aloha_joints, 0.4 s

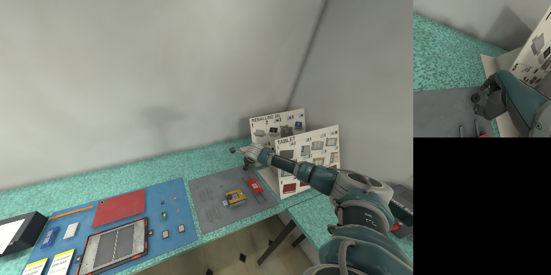R joints 45 67 -61 87 39 -59 70, 563 -456 34, -1 1 -100, 78 -63 -1, 23, tips 15 20 124, 15 73 125, 6 43 74, -10 41 66, -21 39 59. Torso joints 768. Base. Camera 134 -38 652, 75 -29 -60, -37 -93 0
[0.785, 1.171, -1.070, 1.511, 0.680, -1.028, 1.226, 0.24, 0.015, 0.020, 0.124, 0.015, 0.073, 0.125, 0.006, 0.043, 0.074, -0.010, 0.041, 0.066, -0.021, 0.039, 0.059, 0.768, 0.000, 0.000, 0.000]

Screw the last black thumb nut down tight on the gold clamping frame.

[0.777, 1.163, -1.072, 1.504, 0.670, -1.021, 1.233, 0.24, 0.015, 0.020, 0.124, 0.016, 0.073, 0.125, 0.006, 0.044, 0.074, -0.010, 0.041, 0.065, -0.021, 0.039, 0.059, 0.768, 0.000, 0.000, 0.000]
